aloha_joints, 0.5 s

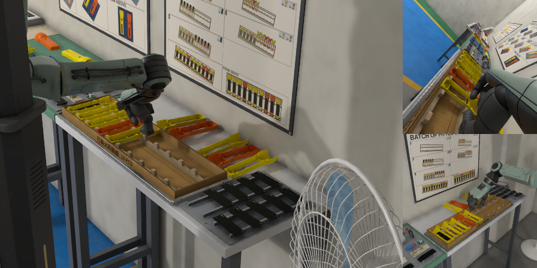R joints 43 -13 99 43 -80 -105, 395 -101 53, 22 -8 -97, 61 79 7, 15, tips 22 32 128, 23 80 131, 8 53 90, -13 49 79. Torso joints 829. Base. Camera -1048 -806 870, 83 31 -46, 36 -93 2
[0.754, -0.230, 1.727, 0.749, -1.402, -1.828, 0.13, 0.022, 0.032, 0.128, 0.023, 0.080, 0.131, 0.008, 0.053, 0.090, -0.013, 0.049, 0.079, 0.829, 0.000, 0.000, 0.000]

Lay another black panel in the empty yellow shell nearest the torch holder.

[1.157, -0.197, 1.700, 0.734, -1.475, -1.797, 0.13, 0.022, 0.032, 0.128, 0.023, 0.080, 0.131, 0.008, 0.053, 0.089, -0.013, 0.049, 0.079, 0.829, 0.000, 0.000, 0.000]
